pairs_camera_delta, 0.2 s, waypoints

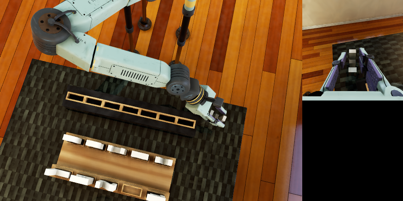R 232 55 939, 63 47 62, -43 87 -22, 35. Base. Camera 1745, 1 -24 -97

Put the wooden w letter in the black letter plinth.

position x=+0 y=+2 z=+14 rotation rx=+0.0 ry=+0.0 rz=+0.3 grip=-35 | base forward=+0 left=+0 turn_left=+0.0
